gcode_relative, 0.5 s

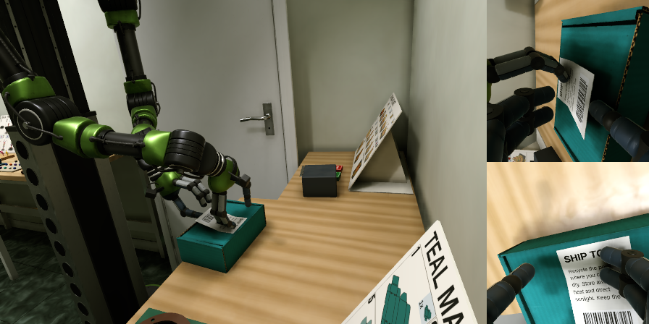R 576 8 894, 8 22 -97, -17 -96 -23, 64, tips 0 -42 145, 12 40 146, -12 39 146. L 483 -20 912, 88 0 -48, -48 0 -88, 34, tips 0 30 146, 12 -21 146, -12 -21 146. Base. Camera 952 -551 1247, -49 81 -31, 87 48 -13

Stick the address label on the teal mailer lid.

T1 G91 G1 X-1.1 Y0.2 Z-0.3 A0.0 B0.0 C0.0 S75.9
T1 M100 (index) 0.0 2.0 0.3
T1 M100 (middle) 0.0 2.4 0.0
T2 G91 G1 X-28.6 Y0.8 Z1.4 A0.0 B0.0 C0.0 S28.4
T2 M100 (thumb) 0.0 -6.9 1.2
